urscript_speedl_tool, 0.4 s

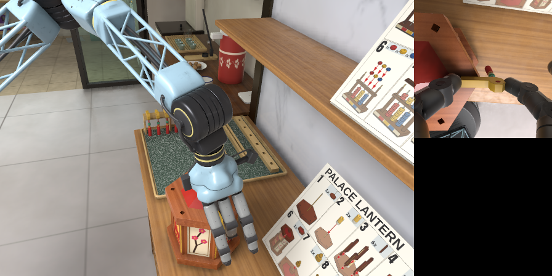R 50 536 464, 18 98 0, 34 -6 -94, 57, tips 0 -42 175, 30 95 176, 0 38 177, -30 95 176. Base. Camera 1533, 2 57 82, 100 -3 0

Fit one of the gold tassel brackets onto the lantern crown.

speedl(in_tool([0.002, 0.000, -0.007, 0.00, 0.00, 0.00]), a=5)
rq_move(158)
set_thumb([0.000, -0.080, 0.022])
set_index([0.000, 0.000, 0.000])
set_middle([0.000, 0.110, 0.041])
set_ring([0.000, 0.000, 0.000])
set_base([0.000, 0.000, 0.000])
